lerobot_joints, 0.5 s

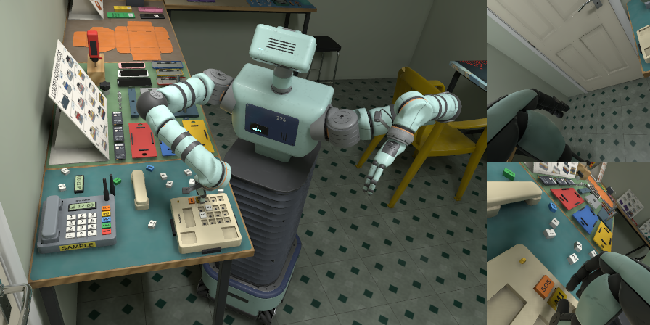R joints 108 40 -91 93 -108 134 -14, 436 -105 44, 0 0 -100, -79 -62 0, 7, tips 14 25 90, 15 52 91, 5 36 62. L joints 86 130 -44 125 142 -80 40, 378 361 273, 1 0 -100, -98 19 0, 81, tips 13 10 103, 18 -89 104, 3 -90 105. Torso joints 167. Base. Camera 1299 288 933, -76 -23 -61, -38 92 11
{"right_j1.pos": 108.3, "right_j2.pos": 40.3, "right_j3.pos": -90.9, "right_j4.pos": 93.1, "right_j5.pos": -108.2, "right_j6.pos": 133.5, "right_j7.pos": -14.1, "right_grip.pos": 8, "right_thumb_x.pos": 14.3, "right_thumb_y.pos": 24.8, "right_thumb_z.pos": 89.8, "right_index_x.pos": 14.9, "right_index_y.pos": 51.9, "right_index_z.pos": 91.2, "right_middle_x.pos": 5.3, "right_middle_y.pos": 36.4, "right_middle_z.pos": 62.3, "left_j1.pos": 86.4, "left_j2.pos": 130.4, "left_j3.pos": -43.9, "left_j4.pos": 125.4, "left_j5.pos": 142.2, "left_j6.pos": -80.3, "left_j7.pos": 40.4, "left_grip.pos": 100, "left_thumb_x.pos": 12.7, "left_thumb_y.pos": 10.3, "left_thumb_z.pos": 103.3, "left_index_x.pos": 17.8, "left_index_y.pos": -89.0, "left_index_z.pos": 104.3, "left_middle_x.pos": 3.4, "left_middle_y.pos": -89.5, "left_middle_z.pos": 105.2, "t1.pos": 167.0, "forward.pos": 0.0, "left.pos": 0.0, "turn_left.pos": 0.0}

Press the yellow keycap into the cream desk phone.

{"right_j1.pos": 105.2, "right_j2.pos": 39.5, "right_j3.pos": -89.8, "right_j4.pos": 92.4, "right_j5.pos": -110.9, "right_j6.pos": 133.5, "right_j7.pos": -13.9, "right_grip.pos": 1, "right_thumb_x.pos": 14.7, "right_thumb_y.pos": 30.2, "right_thumb_z.pos": 90.5, "right_index_x.pos": 14.9, "right_index_y.pos": 48.4, "right_index_z.pos": 91.8, "right_middle_x.pos": 4.7, "right_middle_y.pos": 36.8, "right_middle_z.pos": 62.6, "left_j1.pos": 86.3, "left_j2.pos": 130.2, "left_j3.pos": -44.2, "left_j4.pos": 125.5, "left_j5.pos": 141.8, "left_j6.pos": -80.0, "left_j7.pos": 40.4, "left_grip.pos": 100, "left_thumb_x.pos": 12.7, "left_thumb_y.pos": 10.3, "left_thumb_z.pos": 103.3, "left_index_x.pos": 17.8, "left_index_y.pos": -89.0, "left_index_z.pos": 104.3, "left_middle_x.pos": 3.4, "left_middle_y.pos": -89.5, "left_middle_z.pos": 105.2, "t1.pos": 168.4, "forward.pos": 0.0, "left.pos": 0.0, "turn_left.pos": 0.0}
